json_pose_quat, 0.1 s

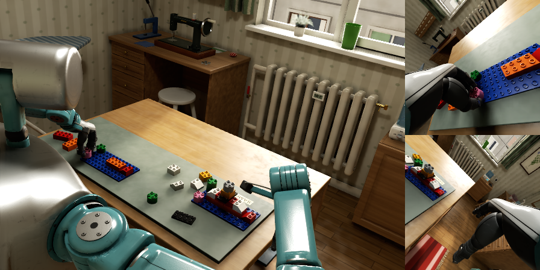R 480 -403 163, 0 0 -100, 100 0 0, 96, tips 15 -12 123, 21 106 124, 4 106 125. L 497 340 48, 0 0 -100, -93 -35 0, 25, tips 15 -27 124, 22 -67 126, 4 -68 125. Camera -209 -617 750, 73 50 -47, 61 -79 9
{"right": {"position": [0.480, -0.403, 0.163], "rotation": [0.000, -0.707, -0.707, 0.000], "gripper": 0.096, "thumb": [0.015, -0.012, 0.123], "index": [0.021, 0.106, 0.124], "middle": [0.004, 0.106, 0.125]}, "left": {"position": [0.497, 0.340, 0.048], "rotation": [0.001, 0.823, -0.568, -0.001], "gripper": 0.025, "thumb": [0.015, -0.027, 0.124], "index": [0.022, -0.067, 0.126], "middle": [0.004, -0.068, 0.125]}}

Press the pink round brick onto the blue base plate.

{"left": {"position": [0.496, 0.339, 0.047], "rotation": [0.000, 0.830, -0.557, 0.003], "gripper": 0.010, "thumb": [0.016, -0.041, 0.121], "index": [0.021, -0.057, 0.123], "middle": [0.004, -0.064, 0.124]}}
